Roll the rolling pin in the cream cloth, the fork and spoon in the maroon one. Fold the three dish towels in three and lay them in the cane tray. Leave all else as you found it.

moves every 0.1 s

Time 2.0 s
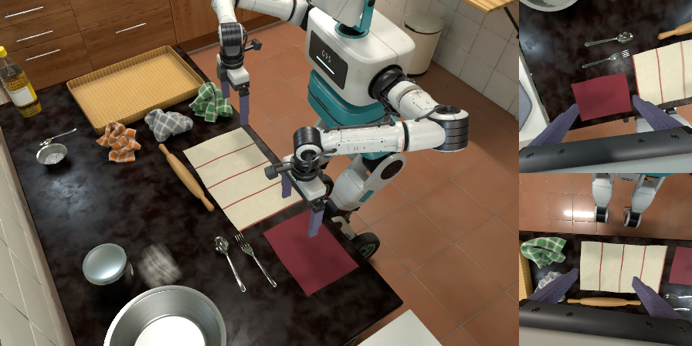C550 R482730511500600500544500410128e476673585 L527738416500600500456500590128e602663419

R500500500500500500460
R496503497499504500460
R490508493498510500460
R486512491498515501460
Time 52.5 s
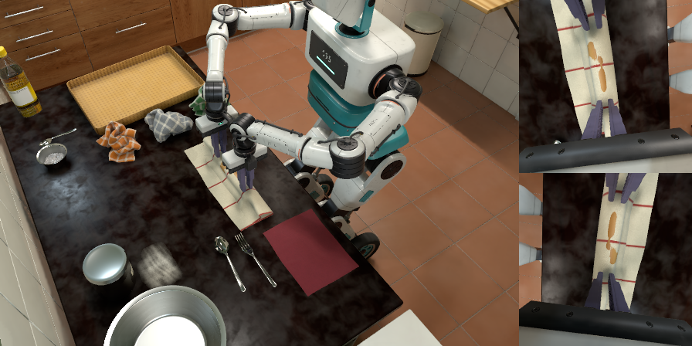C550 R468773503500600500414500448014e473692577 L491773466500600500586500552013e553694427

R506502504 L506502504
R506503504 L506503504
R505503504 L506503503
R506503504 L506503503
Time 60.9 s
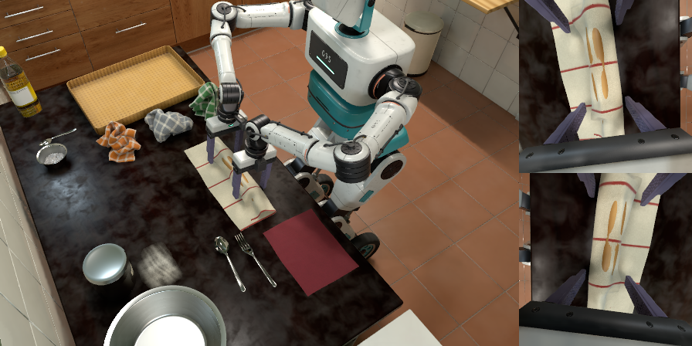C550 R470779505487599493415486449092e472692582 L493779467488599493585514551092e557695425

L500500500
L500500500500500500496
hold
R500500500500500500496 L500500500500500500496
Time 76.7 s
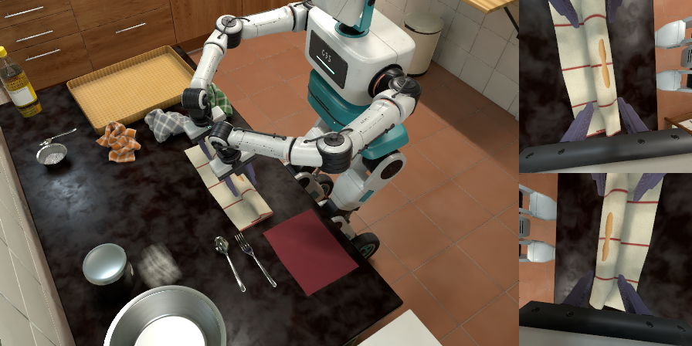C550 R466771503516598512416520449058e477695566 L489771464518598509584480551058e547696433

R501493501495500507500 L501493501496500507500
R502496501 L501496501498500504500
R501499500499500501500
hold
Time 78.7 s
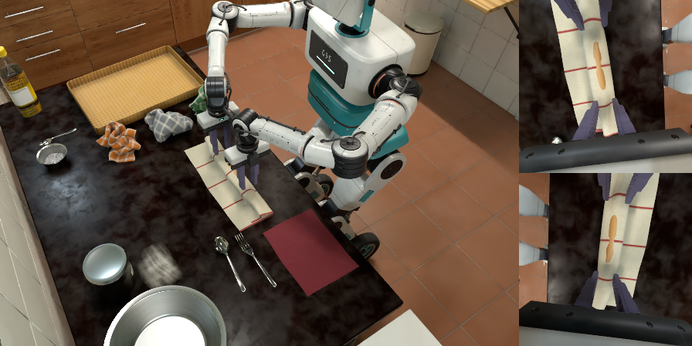C550 R469770504500600500414500448034e473690578 L492770467500600500585500552032e555693426

L500500500500500500496
R500500500500500500496 L500500500500500500496
L500500500500500500496
R500500500500500500496 L500500500500500500496
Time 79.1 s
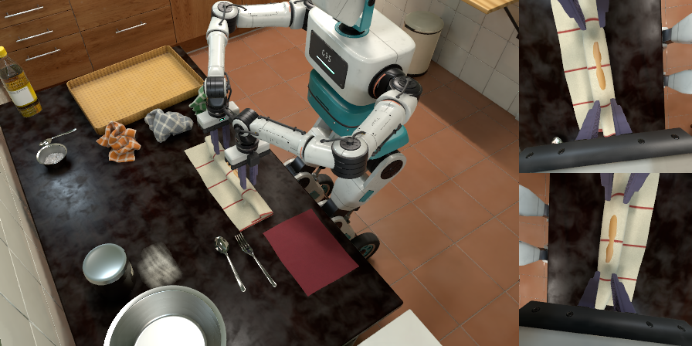C550 R469770504500600500414500448022e473690578 L492770467500600500586500552022e555693426

L500500500500500500496
R500500500500500500496 L500500500500500500496
L500500500500500500495
hold
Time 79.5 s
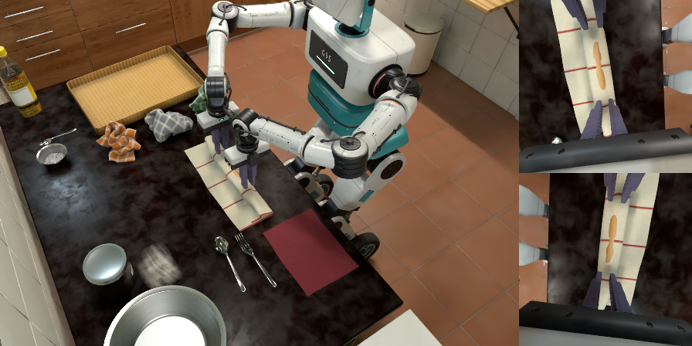C550 R469770504500600500414500448018e473690578 L492770467500600500586500552015e555693426

R502502502 L502501501e499497501
R505503503 L504502503
R505504503 L504503503
R503505502500499500497 L503505501501500499500
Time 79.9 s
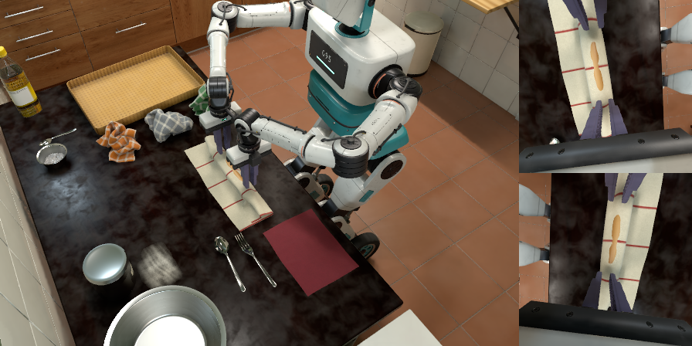C550 R471771505500600500414500448018e473690579 L494771468500600500586500552015e555692426

R501506501 L501506501
R500506500 L500506500
L500504500
R500501500
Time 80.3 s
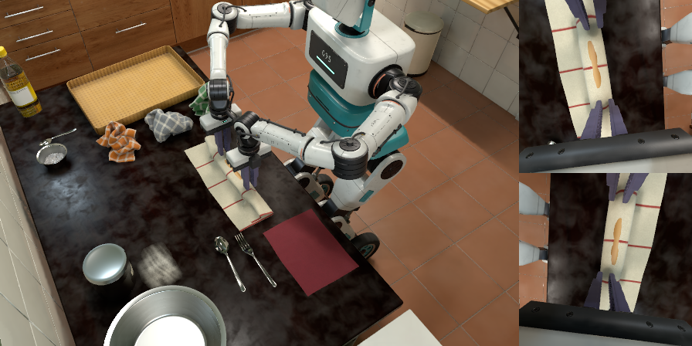C550 R471773505500600500415500448015e473692579 L494773468500600500586499552015e555694426

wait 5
R500501500 L500502500
hold
R500501500
L500503500
R500502500
hold
L501503500500500500500
hold
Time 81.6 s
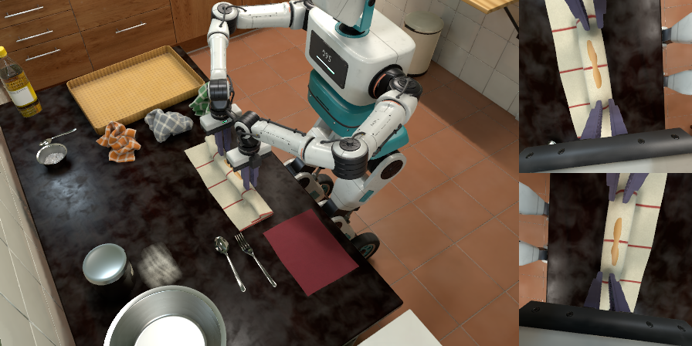C550 R471773505500600500415500448015e473692579 L494773468500600500586500552015e555694426

hold
hold
R498502499 L498503498
R495502497 L495503497
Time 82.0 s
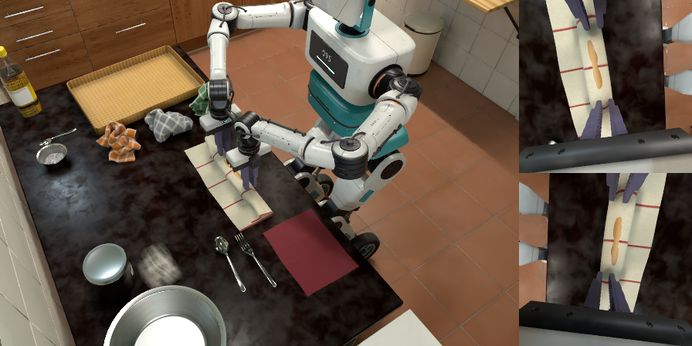C550 R471773505500600500415500448015e473692579 L493773468500600500586500552015e555694426

R494502496 L494503496
R494502496 L494503496
R494502497 L494503496
R493502497 L494503496
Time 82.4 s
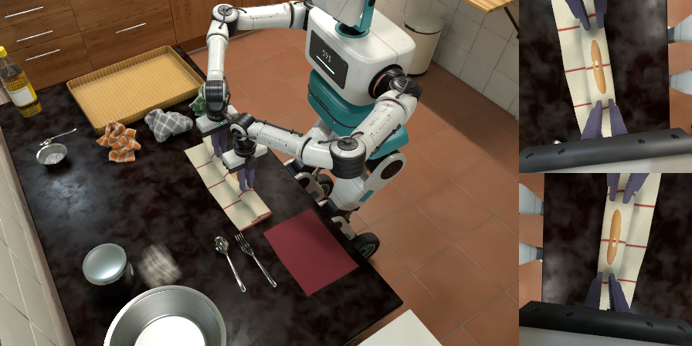C550 R468773503500600500415500448015e473692577 L490773466500600500586500552015e554694427

R493503496 L494503496
R493503496 L494503496
R494502497 L494503496
R494502497 L494503496
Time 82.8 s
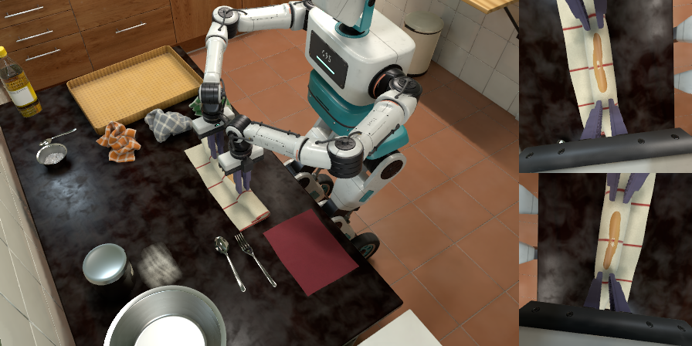C550 R465774502500600500415500448015e473693575 L487773464500600500586500552015e552695428

R494502496 L495503496
R493502496 L494503496
R492502497 L494503496
R492502497 L494504496
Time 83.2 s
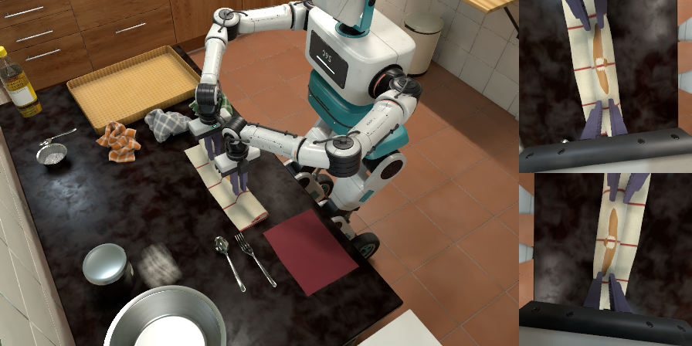C550 R463774500500600500415500448015e474694573 L485773463500600500585500552015e551695429

R492503496 L494504496
R493503496 L494504496
R493503497 L494504496
R492503497 L494504496
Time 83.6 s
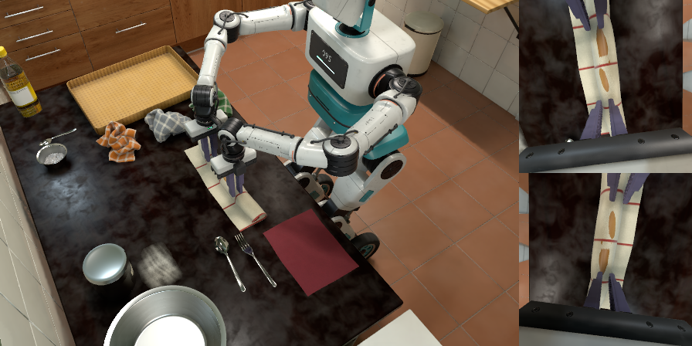C550 R460773498500600500415500448015e475694571 L482773461500600500586500552015e550695430

R492503497 L494503496
R493503497 L494503496
R493503497 L494503497
R493503497 L494503496
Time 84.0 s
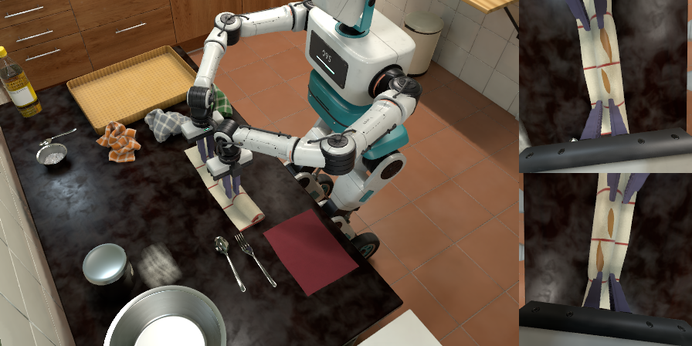C550 R457774497500600500415500448015e475695569 L479773460500600500586500552015e548696431

R492502496 L494503496
R492502496 L494503496
R493502497 L494503496
R493502497 L494503497
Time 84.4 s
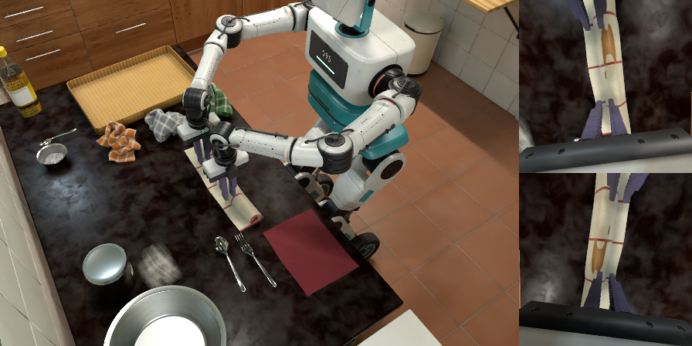C550 R455774495500600500415501448015e476696566 L477773458500600500586500552015e547696433

R495502498 L496503498
R498502499
hold
hold
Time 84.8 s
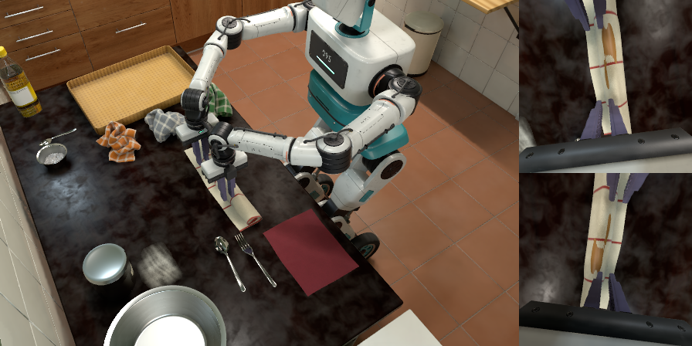C550 R454774495500600500415500448015e477696565 L476773458500600500586500552015e546697433

hold
hold
hold
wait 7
R499495500 L501497499
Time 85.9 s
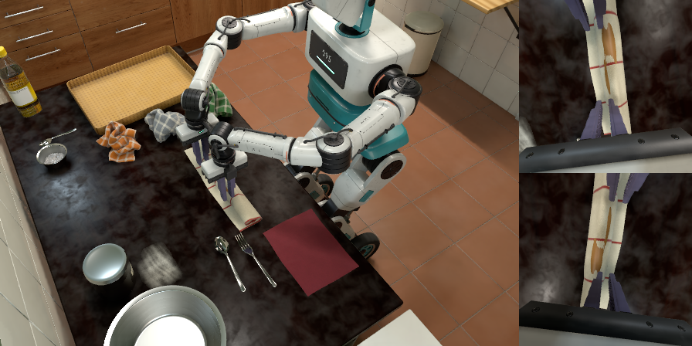C550 R454774495500600500415500448015e477696565 L476773458500600500586500552015e546697433

R500489500500501500500 L501491499
R501487500 L501489500
R502490501 L503491501
R506494504 L507494504
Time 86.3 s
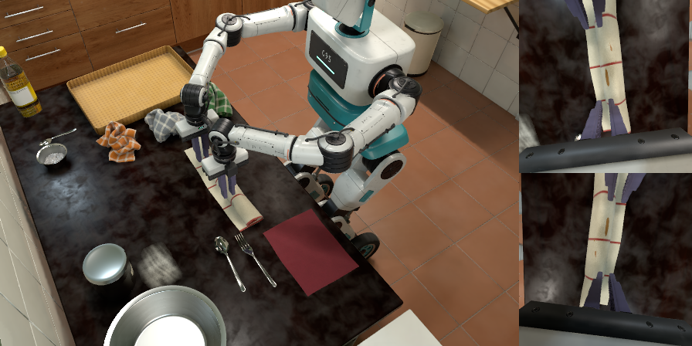C550 R454769495500600500414500448015e477694566 L477770458500600500586500552015e547695432

R511496506 L510495506
R512498507 L511498507
R511500507 L511500507
R511503507500500500500 L511503507
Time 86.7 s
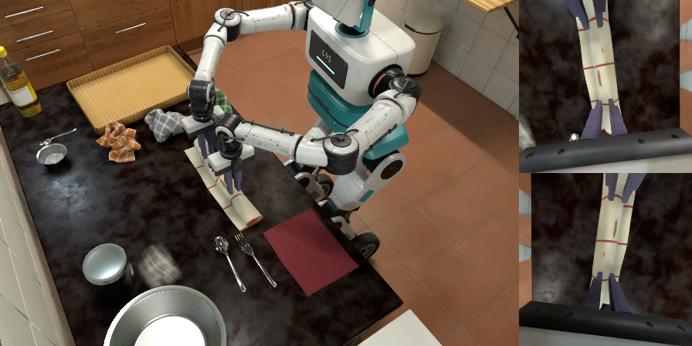C550 R459768498500600500414500448015e475692571 L482768460500600500586500552015e550694430

R510504507 L510504507
R506503504 L507503504
R502501501
hold
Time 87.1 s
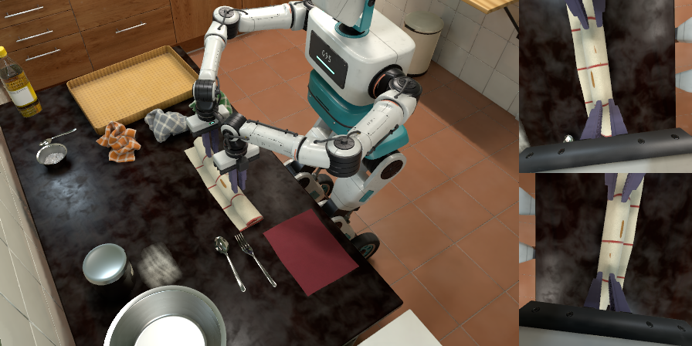C550 R462769500500600500414500448015e474692573 L484769462500600500585500552015e551695429

hold
hold
R501500501 L501500501 B501500500
R503500502 L503500502 B503500500
R505500503 L505501503 B506500500
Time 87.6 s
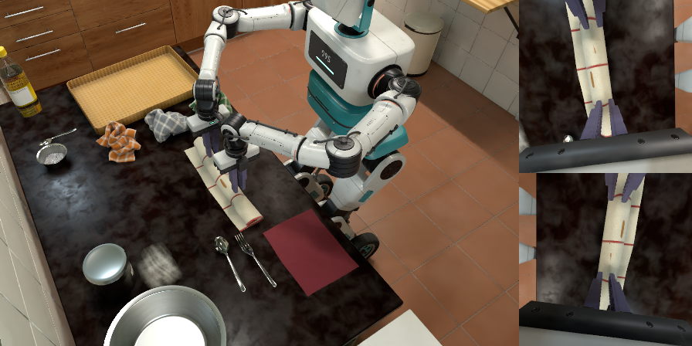C550 R462769500500600500414500448015e473692573 L485769462500600500586500552015e551695428

R507501503 L507501504 B509500500
R509501504 L509500504 B511500500
R510500505 L511500505e506494496 B512500500
R511500506 L512500506e506494496 B513500500
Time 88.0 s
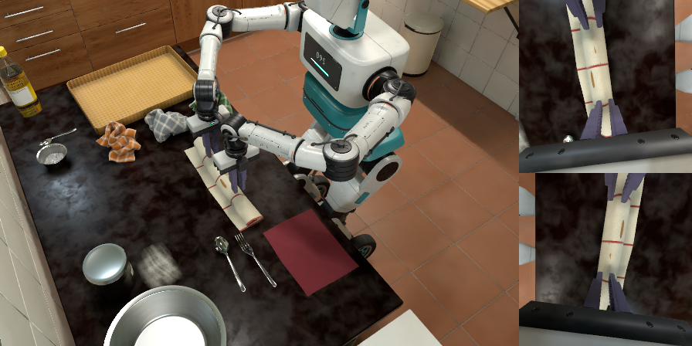C550 R462770500500600500414500448015e469691574 L485770462500600500586500552015e549694425

R513500507 L513500506e507499495 B514500500
R513500507 L512500506 B515500500
R513500507 L513500507 B515500500
R513500507 L513500507 B515500500
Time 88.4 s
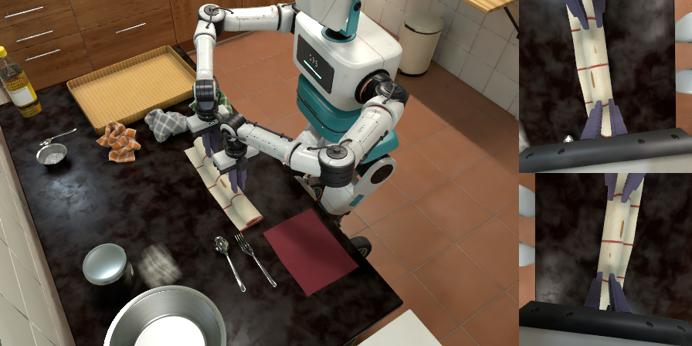C550 R462770500500600500414500448015e462690574 L484770462500600500586500552015e546693420

R513500506 L513500506 B514500500
R512500506 L511500506 B513500501
R511500505 L510500505 B512500501
R509500504 L509500504 B510500500
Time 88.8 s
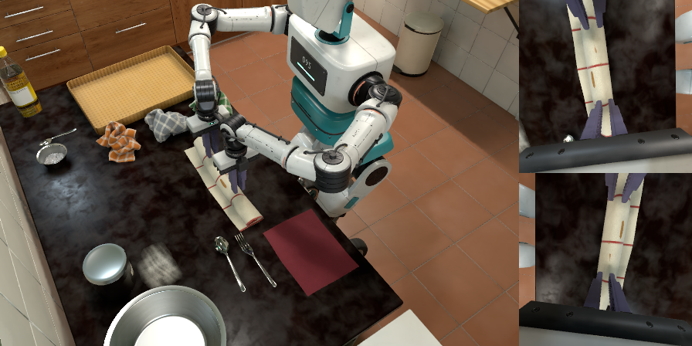C550 R462769499500600500414500448015e457690573 L484770462500600500585500552015e543693416

R507500504 L507500503 B508500500
R505500503 L505500503 B506500500
R503500501 L503500502 B504500500
hold
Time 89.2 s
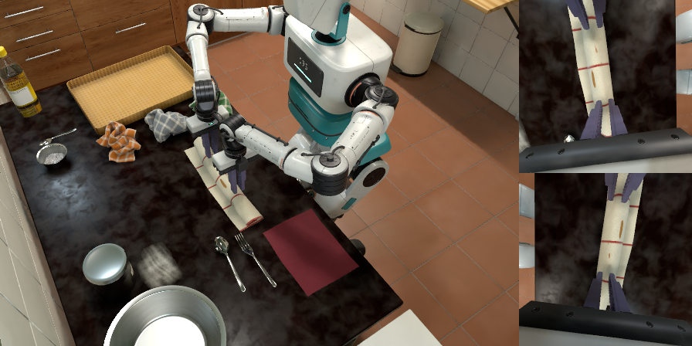C550 R461770499500600500414500448015e454690573 L484770462500600500585500552015e541693414

hold
hold
R502502501 L502502501
R503504503 L503504503
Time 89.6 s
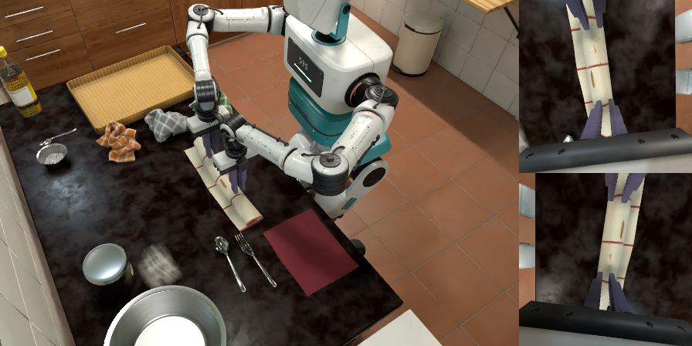C550 R462770499500600500415500448015e454690573 L485770462500600500585500552015e541693414

R503505503 L503505503
R502505501 L502505502
R501506500 L501505500
R501506500 L500505500
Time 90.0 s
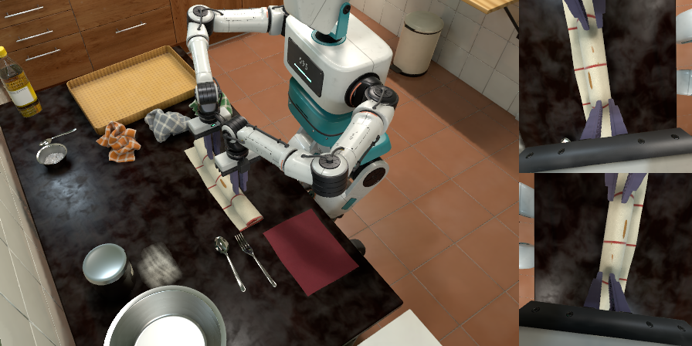C550 R463772500500600500414500448015e454691573 L485772463500600500585500552015e541694414

L500504500
hold
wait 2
R499501500
R499503500 L500501500
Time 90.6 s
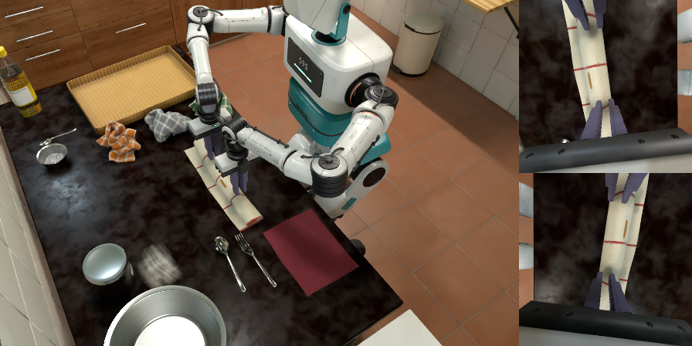C550 R463773500500600500414500448015e454691573 L485773463500600500585500552015e541695414

R500504500 L500502500
R500503500
hold
R500503501
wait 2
L500502499
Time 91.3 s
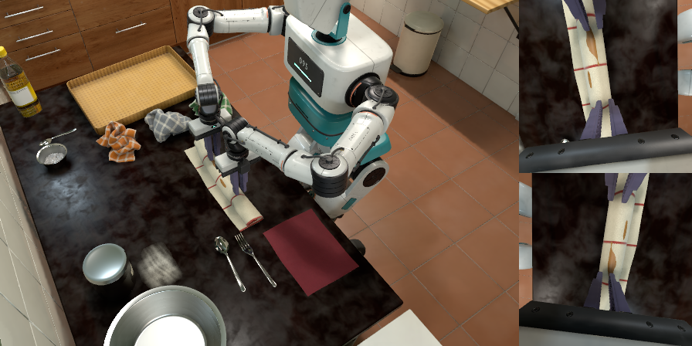C550 R463774500500600500414499448015e454692573 L485773463500600500585500552015e541695414

R497503499 L497502498
R495503497 L495502497
R494502497 L494502496
R494502497 L494502496
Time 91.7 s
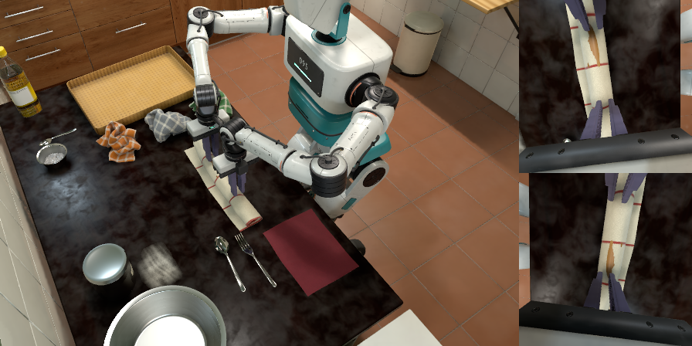C550 R461774499500600500414500448015e454692572 L484773462500600500585500552015e541695414

R494503497 L494502496
R493503497 L494502496
R493503497 L494503496
R494503497 L494502496
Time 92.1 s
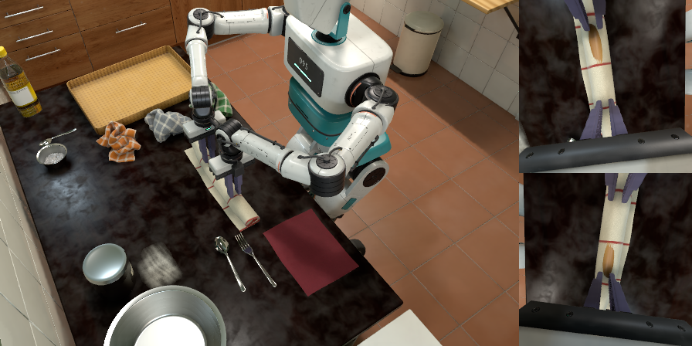C550 R458774497500600500414500448015e454692571 L481773460500600500585500552016e540696415

R494502497 L494502496
R494502497 L494502496
R494502497 L494502496
R493502497 L494502496
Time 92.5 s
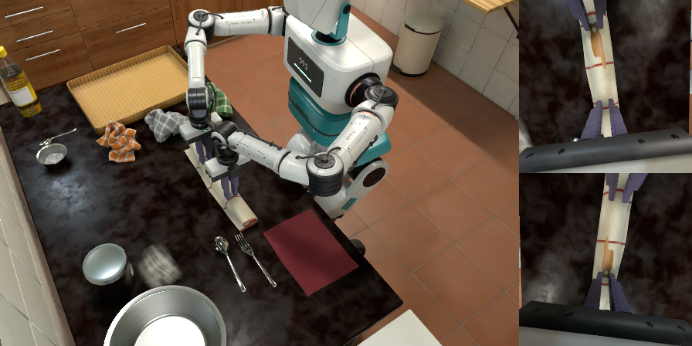C550 R456774496500600500414500448015e454693570 L478773459500600500585500552016e539696415

R493502496 L494502496
R493503496 L494503496
R493503497 L494503496
R492503497 L494503496
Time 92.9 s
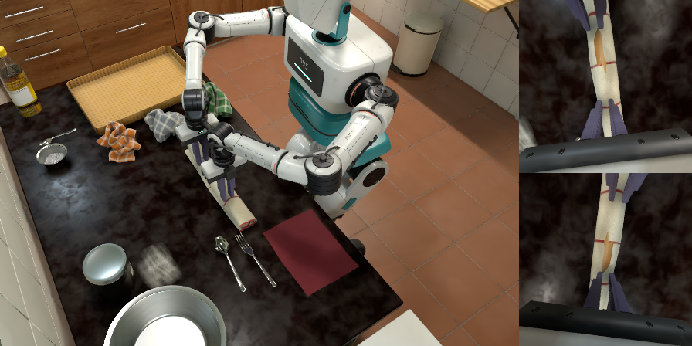C550 R453774494500600500414500448015e455693568 L476773457500600500586500552015e538696416

R492503496 L494503496
R492503496 L494503496
R493502497 L494503496
R493502497 L494503497
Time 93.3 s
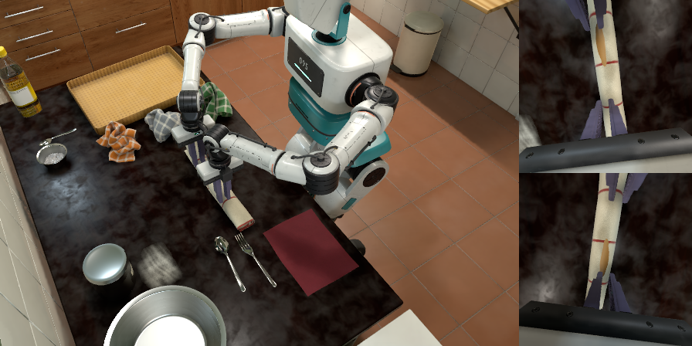C550 R451774492500600500414500448015e455694566 L473773455500600500585500552015e537696417

R493503496 L494503497
R492502496 L494503496
R492502497 L494503496
R493502497 L494503496
